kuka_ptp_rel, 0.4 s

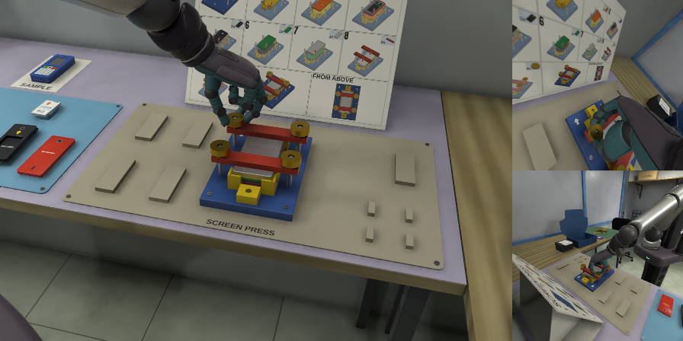R joints -60 39 -46 94 -6 34 62, 586 175 79, 2 0 -100, 86 -51 1, 19, tips 3 29 122, 25 60 124, 6 67 126, -10 42 57, -22 41 51. Torso joints 615. Camera 104 -317 503, 58 53 -62, 68 -73 2

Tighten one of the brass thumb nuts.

PTP_REL {A1 1.63, A2 -1.56, A3 2.13, A4 1.13, A5 -0.45, A6 -3.01, A7 -4.01}
GRIP(4.7)
SET_thumb({thumb_x 3.7, thumb_y 1.6, thumb_z -0.8})
SET_middle({middle_x -0.3, middle_y -1.2, middle_z -0.8})
